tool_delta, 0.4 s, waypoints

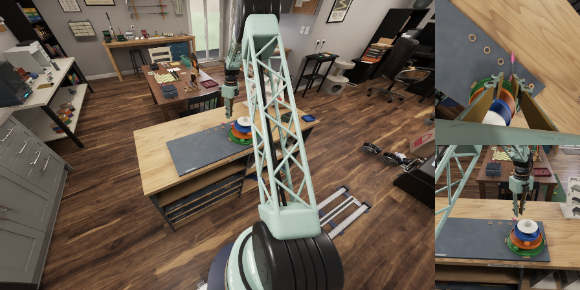R 93 638 987, 2 100 -2, 50 1 87, 25. Camera 773, 0 70 71, 100 0 0

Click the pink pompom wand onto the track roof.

R548514549498502479500
